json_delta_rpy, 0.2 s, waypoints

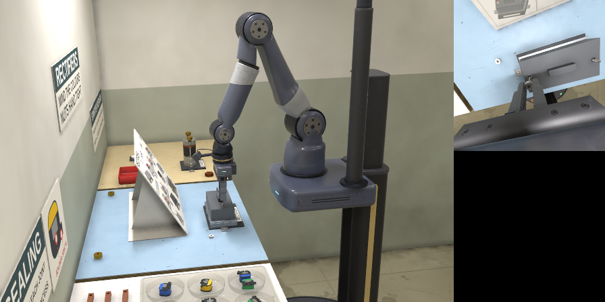R 353 42 112, 1 0 -100, 0 -100 0, 15. Base. Camera 560 1570 771, -14 -94 -31, -99 15 -2

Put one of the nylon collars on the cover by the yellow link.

{"arm": {"position": {"x": -0.8, "y": -1.0, "z": -9.4}, "rotation": {"roll": 0.1, "pitch": -0.1, "yaw": 0.0}, "grip": 0.00}, "base": {"forward": 0.0, "left": 0.2, "turn_left": 0.0}}
